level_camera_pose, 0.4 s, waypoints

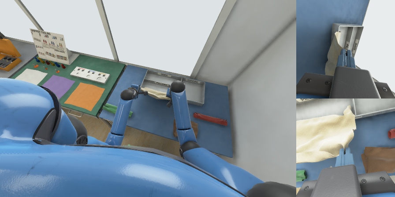R 176 695 420, 9 95 29, 96 0 -29, 3. L -72 697 502, 21 67 71, 19 -74 64, 3. Base. Camera 897, 0 86 51, 100 0 0
R544674355509595529596500471003 L482674376521567571519426564003 B500500500

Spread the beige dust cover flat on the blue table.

R541683346505598519596501471001 L479683367520571568521429568001 B499501500
